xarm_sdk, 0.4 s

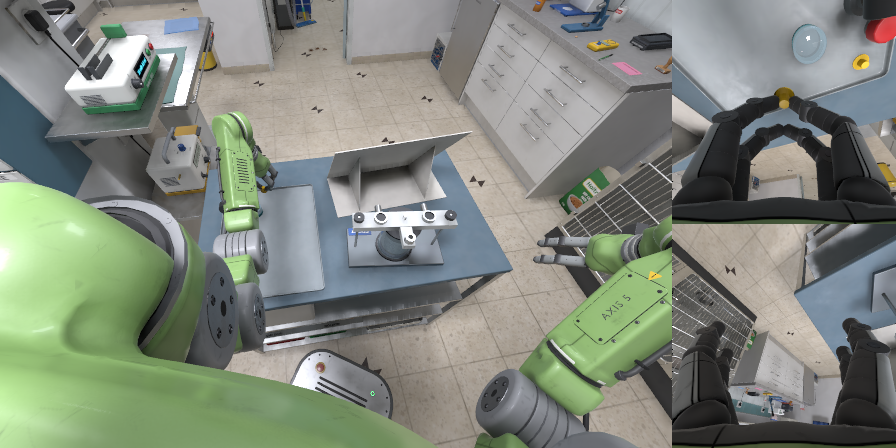R 493 -349 281, 41 -15 -90, 3 99 -15, 126, tips 18 -74 147, 18 74 147, -18 74 147, -18 -74 147. L 538 476 112, 22 3 -98, -12 99 1, 7, tips 18 11 146, 18 -12 146, -18 -6 144, -18 6 144. Base. Head 23 57. Camera 97 29 760, 50 21 -84, 39 -92 0
right.set_servo_cartesian([493.2, -349.3, 280.7, -170.3, 24.1, -177.9])
right.set_gripper_position(850)
right.move_thumb(18.4, -73.9, 146.7)
right.move_index(18.4, 73.7, 146.7)
right.move_middle(-18.4, 73.7, 146.7)
right.move_ring(-18.4, -73.7, 146.7)
left.set_servo_cartesian([538.0, 476.4, 111.9, 179.7, 12.7, -173.1])
left.set_gripper_position(48)
left.move_thumb(18.3, 11.3, 145.8)
left.move_index(18.4, -11.8, 145.8)
left.move_middle(-18.4, -5.9, 144.0)
left.move_ring(-18.4, 6.1, 143.9)
base.move(0.0, 0.0, 0.0)
head.move(23.2, 57.2)

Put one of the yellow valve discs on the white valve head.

right.set_servo_cartesian([493.4, -349.8, 280.6, -170.4, 24.1, -177.9])
right.move_thumb(18.4, -73.8, 146.7)
right.move_ring(-18.4, -73.6, 146.7)
left.set_servo_cartesian([529.3, 371.2, 152.9, 180.0, 12.3, -173.2])
left.set_gripper_position(0)
left.move_thumb(18.3, 3.5, 142.6)
left.move_index(18.4, -0.1, 140.9)
left.move_middle(-18.4, 0.8, 140.5)
left.move_ring(-18.4, -0.5, 141.2)
